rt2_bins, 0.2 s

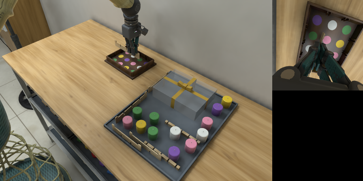R 819 2 65, 0 1 -100, -99 -15 0, 2. Base. Camera 307 -778 675, 40 60 -69, 81 -58 -3

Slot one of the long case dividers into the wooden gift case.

0 128 128 124 130 128 128 255 128 128 128
